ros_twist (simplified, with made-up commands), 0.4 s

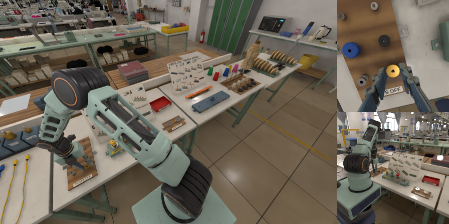R 459 331 40, 1 0 -100, -1 -100 0, 31. Base. Camera -13 90 725, 58 -39 -71, -56 -83 0

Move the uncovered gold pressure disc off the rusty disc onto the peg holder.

twist: {linear: {x: 0.001, y: 0.000, z: -0.002}, angular: {x: 0.00, y: 0.00, z: 0.00}}
gripper: {position: 0.041}
cmd_vel: {linear: {x: 0.000, y: 0.000}, angular: {z: 0.000}}
